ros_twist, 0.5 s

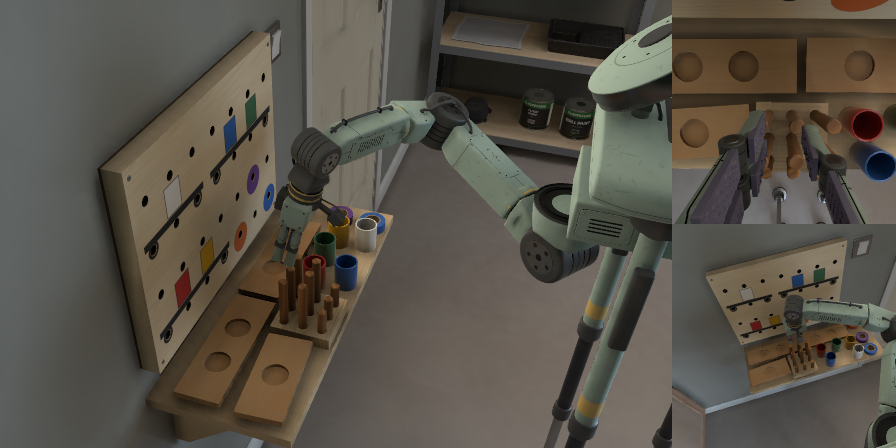R 734 127 201, 24 0 -97, 0 -100 0, 31. Base. Camera 311 1156 1100, 24 -76 -60, -95 -31 2

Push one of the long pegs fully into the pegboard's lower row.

twist: {linear: {x: 0.002, y: 0.047, z: -0.037}, angular: {x: 0.00, y: 0.44, z: 0.00}}
gripper: {position: 0.031}
cmd_vel: {linear: {x: 0.000, y: 0.000}, angular: {z: 0.000}}
